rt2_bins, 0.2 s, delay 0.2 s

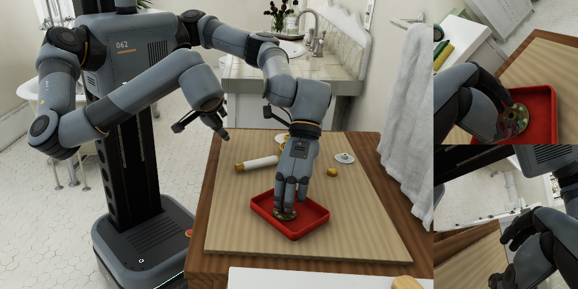R 464 16 109, 7 54 -84, -95 30 12, 46, tips 17 15 124, 26 78 124, 6 78 124, -13 40 67. L 721 -22 48, 0 0 -100, -50 87 0, 20, tips 17 -28 124, 25 -65 125, 6 -65 124, -13 -40 67. Camera 1071 -497 490, -68 56 -47, 64 77 -1

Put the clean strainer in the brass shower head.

0 128 128 128 128 128 128 132 128 128 128 128 128 128 128 128 128 128 128 128 124 152 134 128 128 135 201 128 128 128 128 128 128 128 128 128 128 128 128
